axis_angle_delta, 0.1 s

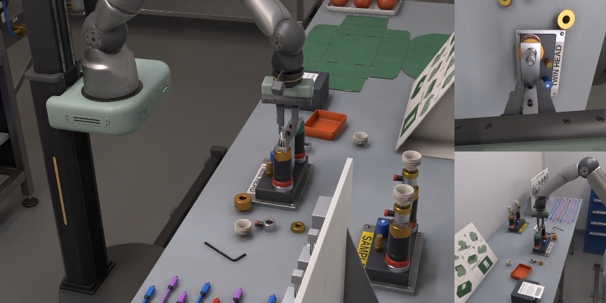R 565 -158 168, 1 0 -100, -100 -10 -1, 19. Base. Camera 940 -1644 999, -29 82 -50, 95 31 -4

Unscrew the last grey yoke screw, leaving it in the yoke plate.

position: 0.0 -0.1 0.0; rotation: 0.00 0.01 -1.00 29.2
base: 0.0 0.0 0.0
